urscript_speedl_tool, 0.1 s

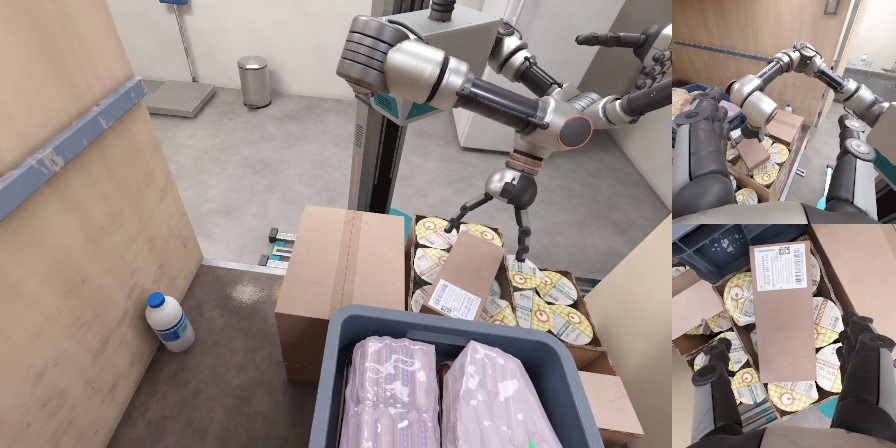R 327 515 467, -25 89 -38, -84 0 54, 126, tips 0 -74 145, 23 72 147, 0 72 147, -23 73 147. L 519 214 654, -95 7 -29, -29 -1 96, 126, tips 0 76 145, 23 -74 147, 0 -74 147, -23 -74 147. Base. Camera 1502, 3 72 69, 100 -4 0

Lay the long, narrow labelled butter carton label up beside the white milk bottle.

speedl(in_tool([0.007, -0.014, 0.193, 0.00, 0.00, 0.00]), a=5) # right
rq_move(10) # right
set_thumb([0.000, 0.000, 0.000]) # right
set_index([0.000, -0.022, 0.002]) # right
set_middle([0.000, 0.000, 0.000]) # right
set_ring([0.000, 0.000, 0.000]) # right
speedl(in_tool([0.000, 0.000, 0.000, 0.00, 0.00, 0.00]), a=5) # left
rq_move(0) # left
set_thumb([0.000, 0.000, 0.000]) # left
set_index([0.000, 0.000, 0.000]) # left
set_middle([0.000, 0.000, 0.000]) # left
set_ring([0.000, 0.000, 0.000]) # left
set_base([0.000, 0.000, 0.00])
